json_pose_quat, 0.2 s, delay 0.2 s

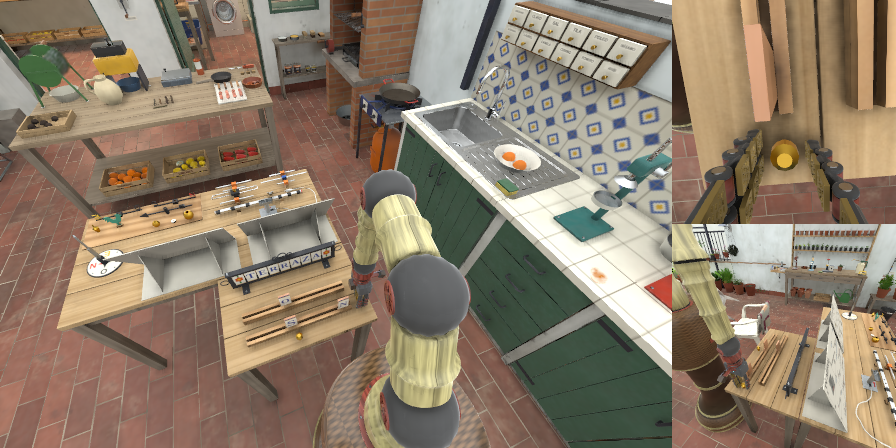R 442 -161 30, 0 0 -100, 99 -16 0, 42. Base. Camera 47 153 1101, 57 -30 -77, -46 -89 0
{"arm": {"position": [0.442, -0.161, 0.030], "rotation": [0.000, -0.761, -0.649, 0.001], "gripper": 0.042}, "base": [0.000, 0.000, 0.000]}

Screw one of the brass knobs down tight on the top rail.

{"arm": {"position": [0.443, -0.161, 0.030], "gripper": 0.002}}
